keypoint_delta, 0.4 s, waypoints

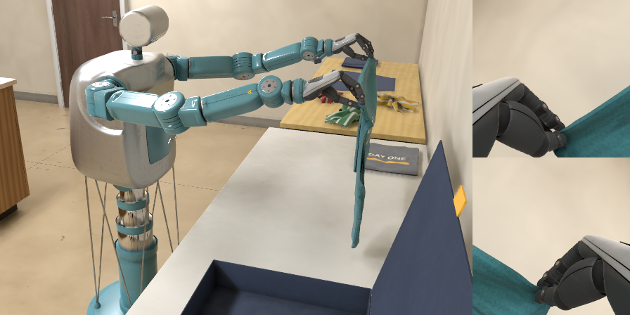R 315 356 1232, 83 50 -24, 48 -86 -14, 0, tips 16 36 126, 22 50 126, 8 50 127. L 486 355 1819, 83 50 -25, -48 87 14, 0, tips 15 -35 125, 21 -48 125, 2 -48 125. Base. Camera 890, 1 39 92, 100 -1 0

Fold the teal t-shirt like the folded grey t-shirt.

R499499500502499499501499499t503534484i496480491m497487493 L500499500501500499501500499t504469486i497520490m503508495
